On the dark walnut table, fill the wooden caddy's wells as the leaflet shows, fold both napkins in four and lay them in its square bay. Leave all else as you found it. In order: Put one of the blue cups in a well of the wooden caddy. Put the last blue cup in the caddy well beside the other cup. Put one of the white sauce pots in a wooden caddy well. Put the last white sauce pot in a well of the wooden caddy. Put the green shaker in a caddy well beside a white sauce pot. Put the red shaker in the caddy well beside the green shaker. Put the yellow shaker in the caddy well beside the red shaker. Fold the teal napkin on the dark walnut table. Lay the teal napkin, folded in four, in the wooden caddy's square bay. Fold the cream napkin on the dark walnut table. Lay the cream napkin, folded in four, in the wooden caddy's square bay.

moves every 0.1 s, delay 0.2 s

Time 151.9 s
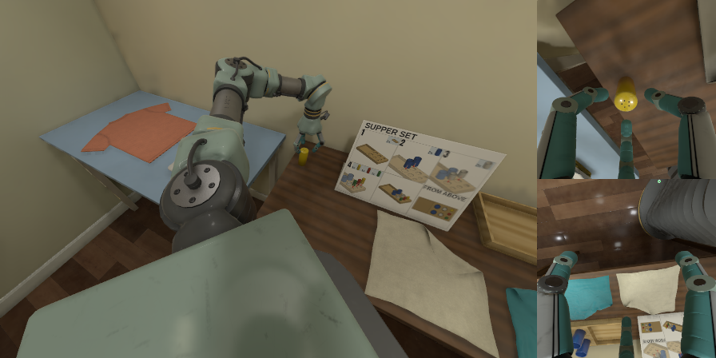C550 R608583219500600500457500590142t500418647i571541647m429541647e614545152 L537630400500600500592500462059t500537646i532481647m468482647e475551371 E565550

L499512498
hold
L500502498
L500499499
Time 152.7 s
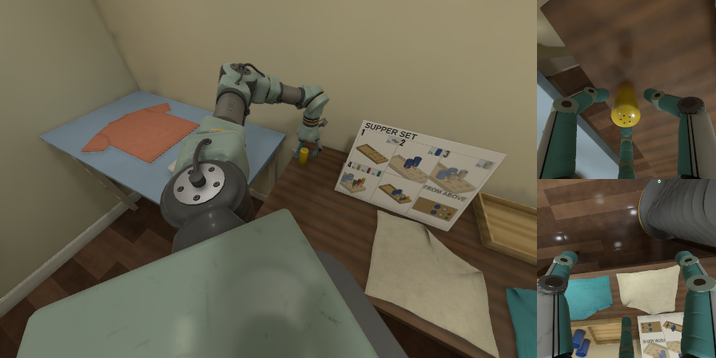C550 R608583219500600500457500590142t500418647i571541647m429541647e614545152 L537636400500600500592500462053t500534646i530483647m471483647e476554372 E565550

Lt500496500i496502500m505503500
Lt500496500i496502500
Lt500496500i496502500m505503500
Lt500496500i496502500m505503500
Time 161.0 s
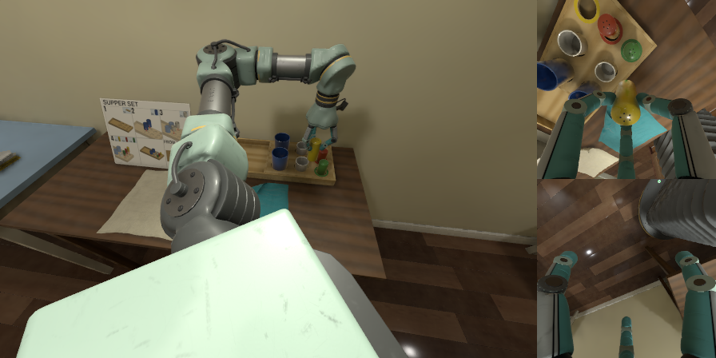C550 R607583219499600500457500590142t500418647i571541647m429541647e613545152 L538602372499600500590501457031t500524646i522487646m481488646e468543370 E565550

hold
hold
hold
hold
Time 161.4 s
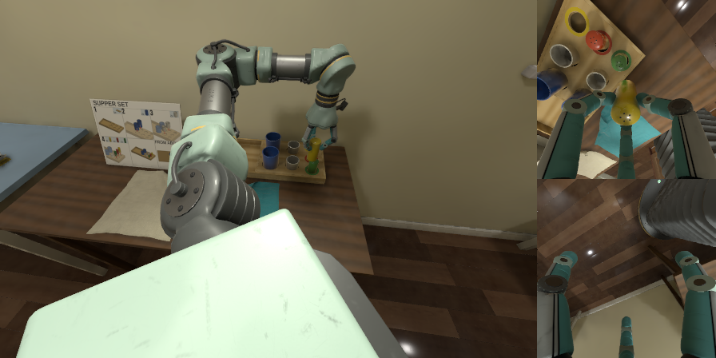C550 R607583219500600500457500590142t500418647i571541647m429541647e613545152 L538602372499600500590501457031t500524646i522487646m481488646e467543370 E565550

hold
hold
hold
hold
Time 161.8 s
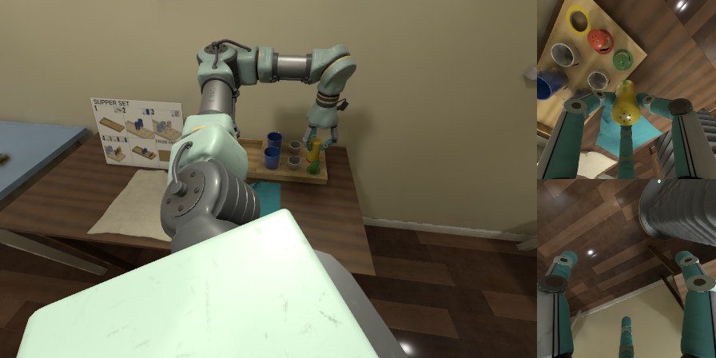C550 R608583219500600500457500590142t500418647i571541647m429541647e614545152 L539602372499600500590500457031t500524646i522487646m481488646e468543370 E565550

L498498499
hold
Li472513484m526514485
hold
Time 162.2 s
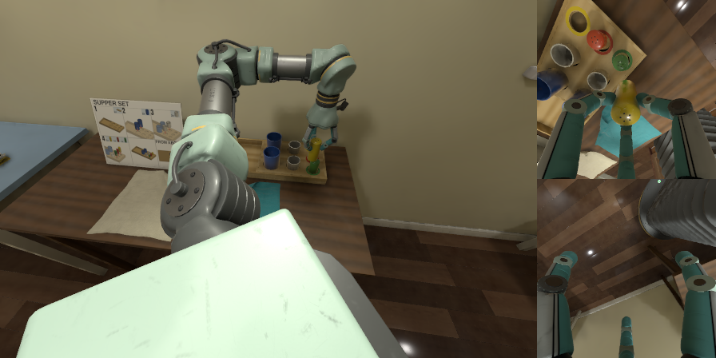C550 R608583219500600500457500590142t500418647i571541647m429541647e614545152 L538602372500600500590500457031t500524646i522487646m481488646e468543370 E565550

hold
L501498506
L503498515500501500500
L508498531500502500500
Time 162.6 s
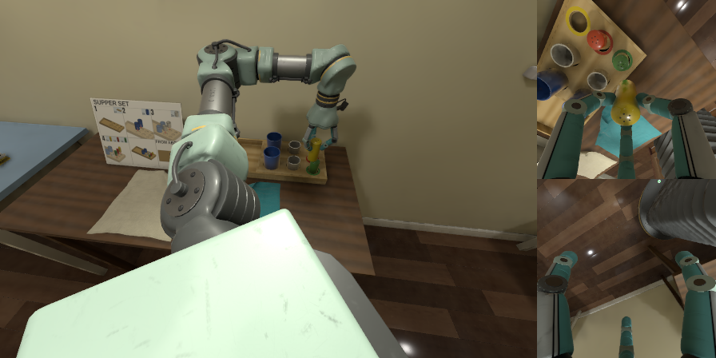C550 R608583219500600500457500590142t500418647i571541647m429541647e614545152 L538602373499600500590500457031t500523646i521487646m481489646e468543370 E565550

L512498546500503500500
L515498558501503500500
L516499563501504499500
L516501563501504499500
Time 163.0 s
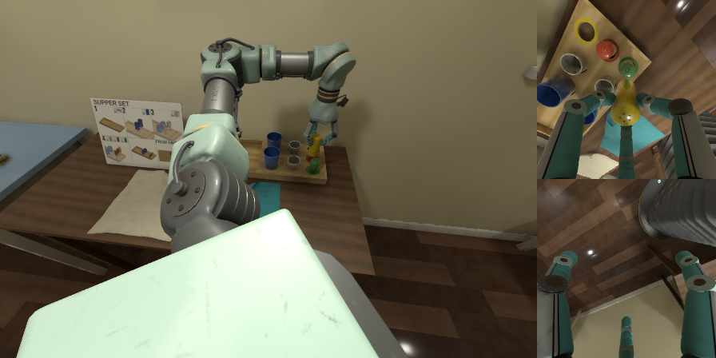C550 R608583219500600500457500590142t500418647i571541647m429541647e614545152 L541602384499600499589500455031t500523646i521487646m481489646e473542371 E565550

L515505561501504499500
L512515552501503500500
L510526542501502500500
L507540528501502500500
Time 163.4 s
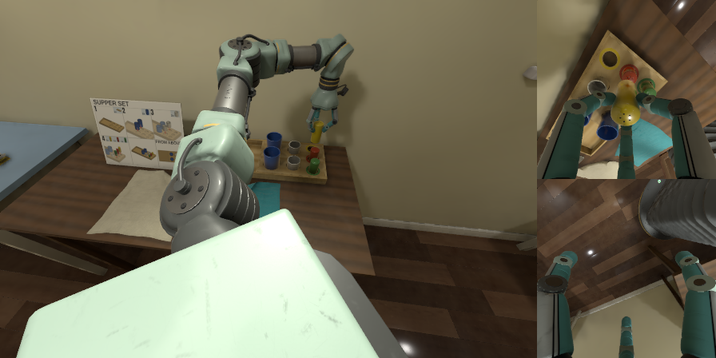C550 R608583219500600500457500590142t500418647i571541647m429541647e614545152 L546603405500600499587500451031t500523646i521487646m481489646e486541371 E565550

L504547517
L501543509i473515484m527513484
L500533504
L500518501
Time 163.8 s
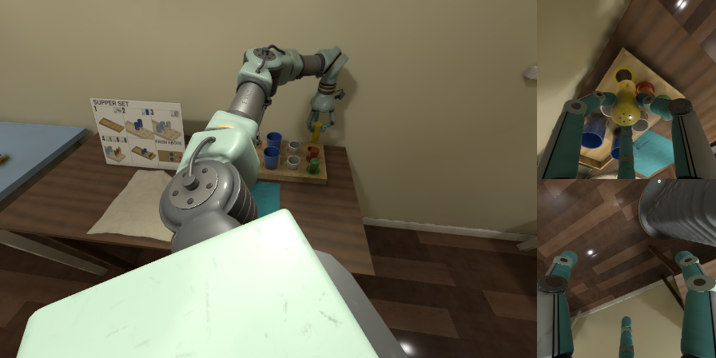C550 R608583219500600500457500590142t500418647i571541647m429541647e613545152 L548618415499600500586500450031t500523646i521487646m481488646e494548370 E565550

hold
hold
hold
L499498498
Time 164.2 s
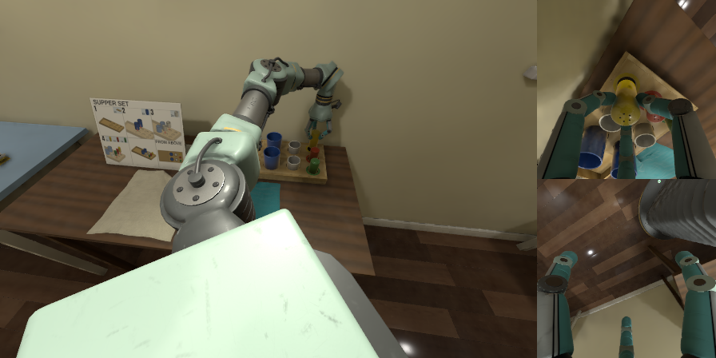C550 R608583219500600500457500590142t500418647i571541647m429541647e613545152 L549624416500600500586500450031t500523646i521487646m481488646e495551370 E565550

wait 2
L499499498
L499500498
L499502498
L499504498
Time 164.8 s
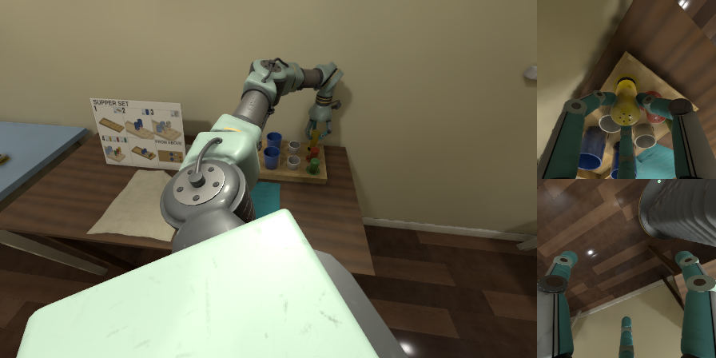C550 R608583219500600500457500590142t500418647i571541647m429541647e613545152 L549624415500600500586500450031t500523646i521487646m481488646e495551370 E565550

L499505498
L499505498
L499505498
L499505498
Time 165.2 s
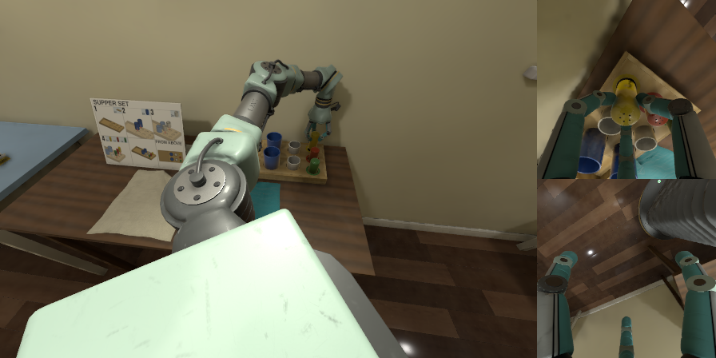C550 R608583219500600500457500590142t500418647i571541647m429541647e613545152 L549626415500600500586500450031t500523646i521487646m481488646e496552370 E565550

L500505498
L500505498
L500505498
L499505498
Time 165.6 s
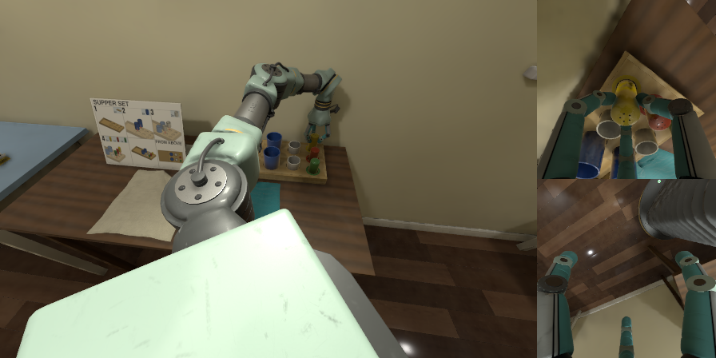C550 R608583219500600500457500590142t500418647i571541647m429541647e613545152 L549629415500600500586500450031t500523646i521487646m481488646e496554370 E565550

L499505498
L499505498
L499505498
L499505499
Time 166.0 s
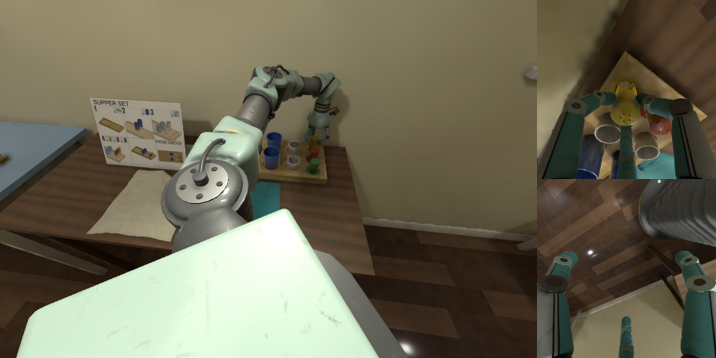C550 R608583219500600500457500590142t500418647i571541647m429541647e613545152 L549631415500600500586500450031t500523646i521487646m481488646e496555370 E565550

L499505499
L499505499
L499504498
L499503498
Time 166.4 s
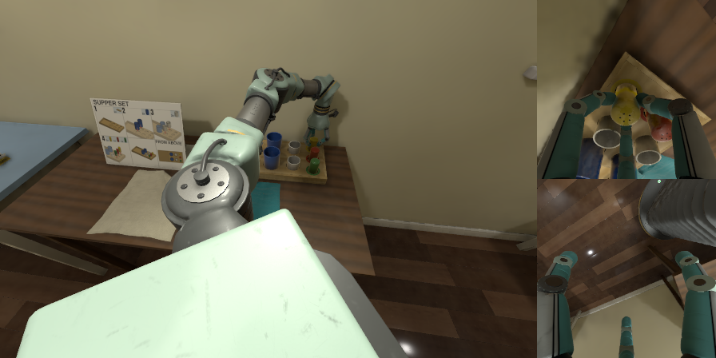C550 R608583219500600500457500590142t500418647i571541647m429541647e613545152 L549634415500600500586500450031t500523646i521487646m481488646e497556370 E565550

L499503498
L499498498
hold
hold
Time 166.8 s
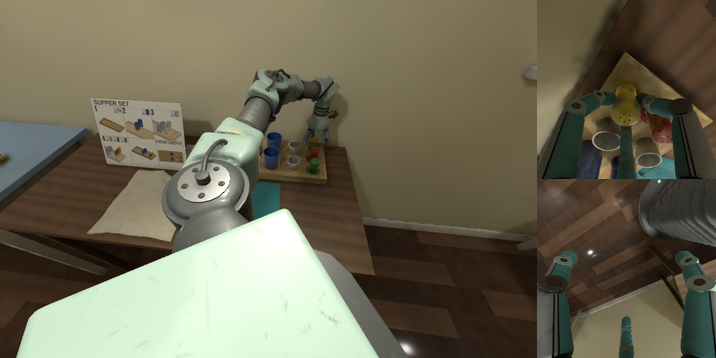C550 R608583219500600500457500590142t500418647i571541647m429541647e614545152 L549634416500600500586500450031t500523646i521487646m481488646e497557370 E565550

hold
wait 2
Lt500484493i475513486m524512487
Lt500492497i488506495m511506495
Lt500501500i500500501m500500501
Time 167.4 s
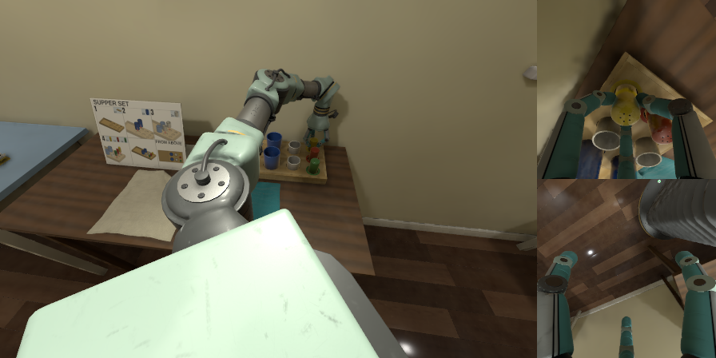C550 R608583219500600500457500590142t500418647i571541647m429541647e613545152 L549634415500600500586500450033t500525646i522487647m480488647e497557370 E565550

Lt500502500i501499500m499499500
Lt500502500i502499500m498499500
Lt500503499i503498499m497498499
Lt500507500i506497499m492495499
Li505497500m493496500
Lt500504501
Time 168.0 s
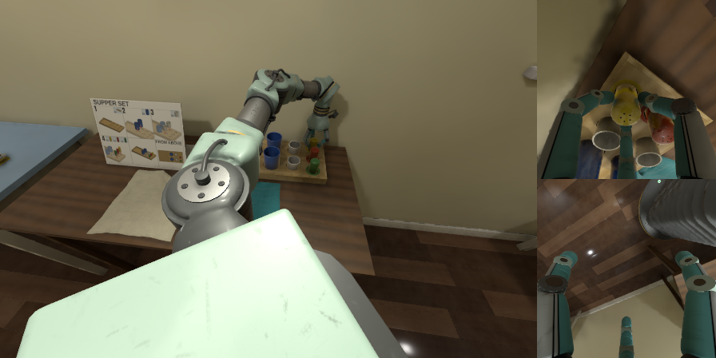C550 R608583219500600500457500590142t500418647i571541647m429541647e613545152 L549634415500600500586500450042t500529646i526485646m476486646e497557370 E565550

hold
Lm499500500
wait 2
R501506498t500506500i495497500m505497500 L499490498
R504516498t500512500i490494500m510494500 L499481498
R509533497500501500500t500511500i490494500m510494500 L500467495
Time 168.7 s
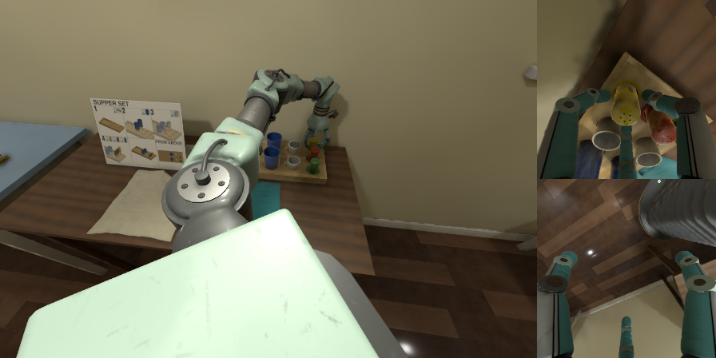C550 R608583219500600500457500590142t500420647i569540647m431540647e613545152 L549634415500600500586500450051t500533646i529483646m471483647e497556370 E565550

R514548497t500509499i491495499m509495499 L502457489500499499500t500503500i502499500m497499500
R517559496500502500500t500506500i491495500m509495500 L507459475499498499500
R519565496t500505500i490494500m510495500 L511468461498497498500m498499500
R519567496t500506500i490494500m510494500 L515482446497496498500
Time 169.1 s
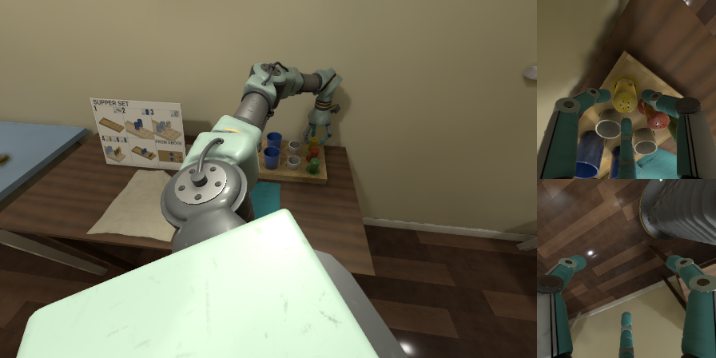C550 R611595219499600500458500591118t500432647i558533647m442533647e613554150 L549624414500600500587500450053t500535646i530483647m470483647e493550371 E565550

R519567496501501499500t500507500i490494500m510494500 L518491437496495498500
R517563496501502499500t500508500i490494500m510494500 L519496432496495498500
R515555496t500508500i490494500m510494500 L520497430495495498500
R511539497t500508500i490494500m510494500 L520498429495495497500
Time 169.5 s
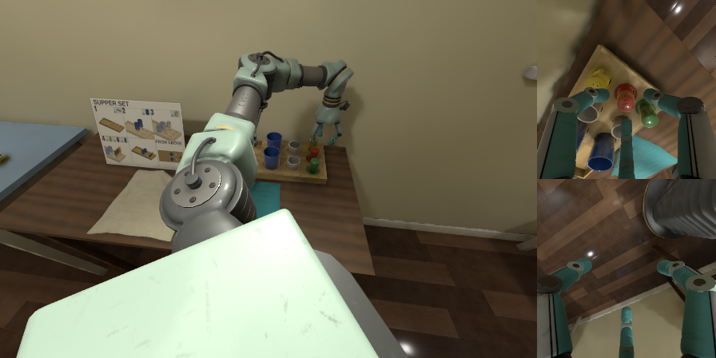C550 R618617218499600500459500591094t500440647i546526647m454526647e611566148 L555618397503600497589496454056t500536646i531482647m469482647e488548371 E565550

R506523498t500508500i490494500m510494500 L520498430495495497500
R503510499t500508500i495498500m505497500 L520499430496495497500
R500503499t500511500i496498500m504498500 L520498430496495497500
Rt500512500 L520499430496495497500
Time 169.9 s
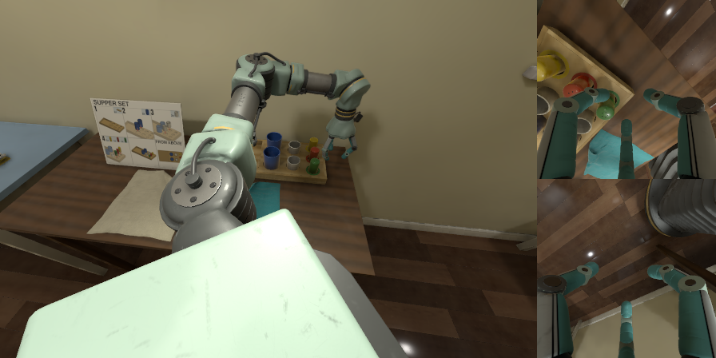C550 R621630217500600500460500592069t500450647i534519647m466520647e610572148 L562618374506600493591492460056t500536646i531482647m469482647e489549371 E565550

Rt500503499i493496498m507496498 L520499430495494497500e525502496
Rt500512497i482489494m518489494 L520499430495494497500
Rt500504499i496498499m504498499 L520498430495494498500
Rt500512498i492495497m508495497 L520499430496495498500
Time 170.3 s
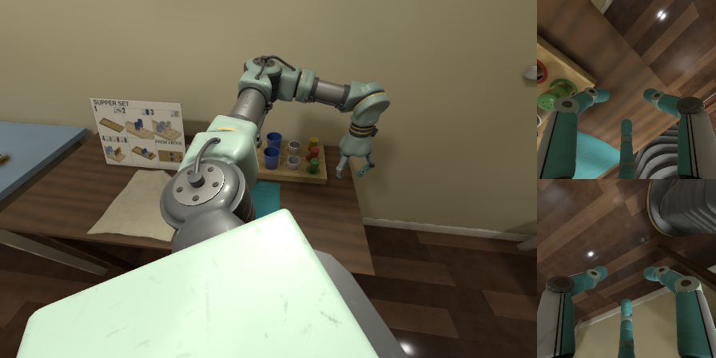C550 R621631217500600500460500592055t500461646i529517646m471517646e610572148 L570618351510599489593487466056t500536646i531482647m469482647e496550370 E565550

Rt500497502i510506503m490506503 L520498430496495497500
L520499430496495497500
L520498430495495497500
Rt500498500 L520499430495495497500
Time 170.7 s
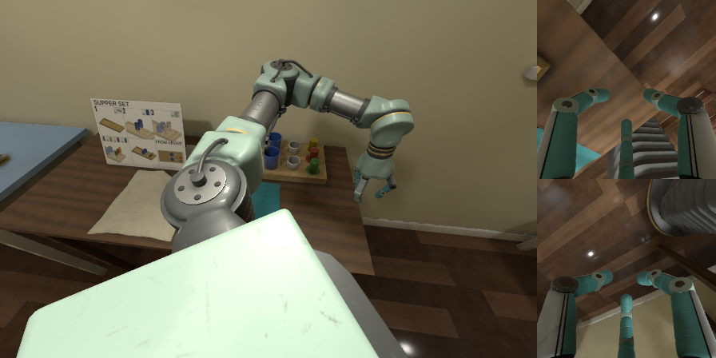C550 R621631217500600500460500592044t500468646i525514645m475514645e610572148 L577618329513598486594483472056t500536646i531482647m469482647e508552367 E565550

L520499430495494497500
L519499430496494497500
L519499431496494497500
L520501431496495497500e549510467
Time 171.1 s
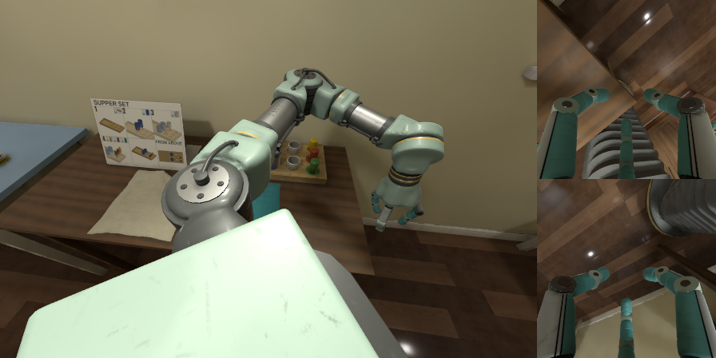C550 R621631217500600500460500592055t500464646i531518647m469518647e610572148 L585618306517597482595479479056t500536646i531482647m469482647e523555361 E565550

L519505432496495497500e547512465
L519509433496495497500e546514461
L518514434496495497500
L518518436496495497500
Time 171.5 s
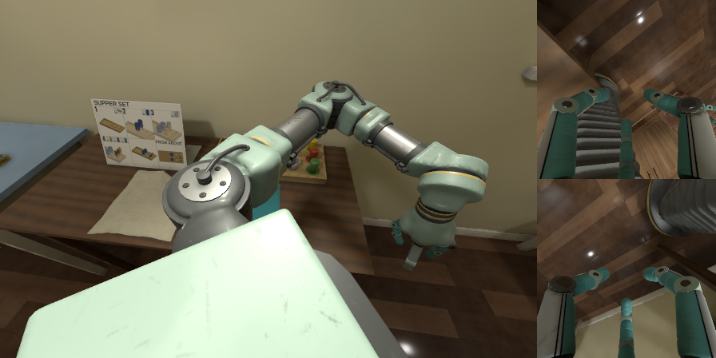C550 R621631218500600500460500592056t500464646i531518647m469518647e610572148 L592619283521595479596475485056t500536646i531482647m469482647e539559350 E565550

L517520440496496497500
L513517452497496498500
L509512466497497498500
L504507481
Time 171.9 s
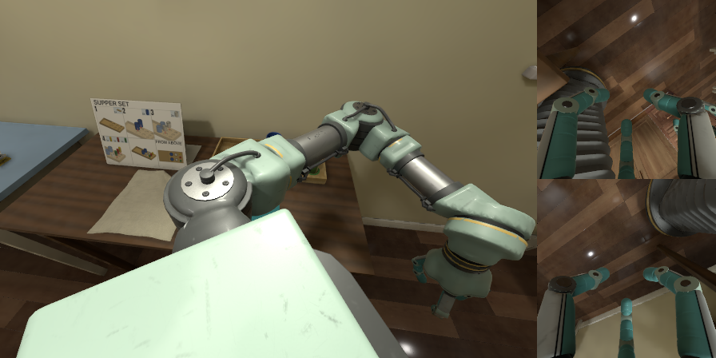C550 R621630218500600500460500592056t500464646i531518647m469518647e610572148 L599625263525594476596472491056t500536646i531482647m469482647e551565337 E565550

hold
hold
hold
hold
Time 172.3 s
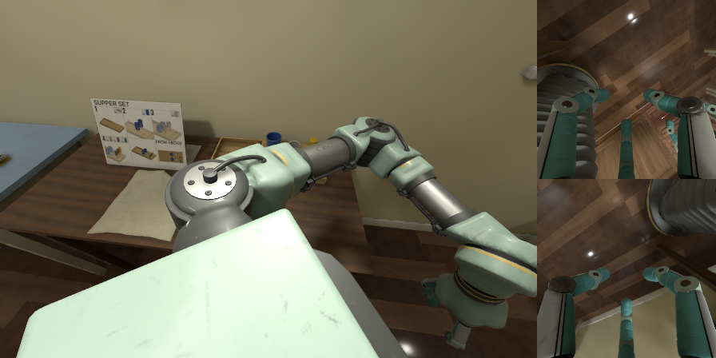C550 R621630218500600500460500592056t500464646i531518647m469518647e610572148 L601628256527593475595471494056t500536646i531482647m469482647e554568333 E565550

hold
hold
R498498500 L498499501
R497497501 L497499502
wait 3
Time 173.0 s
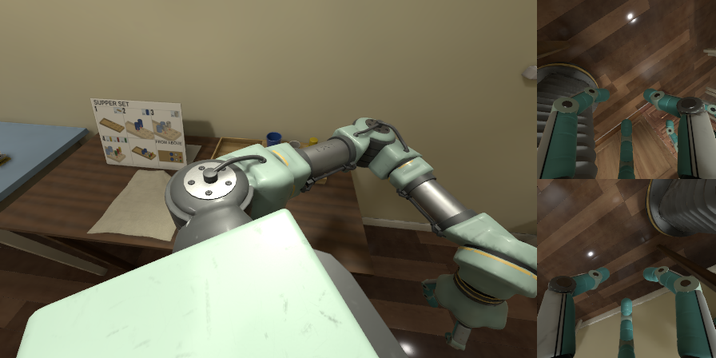C550 R621630218500600500460500592056t500464646i531518647m469518647e610572148 L601628256527593475595471494056t500536646i531482647m469482647e553568334 E565550

hold
R499499500 B499501503
B495503512
B490507527
B485510542
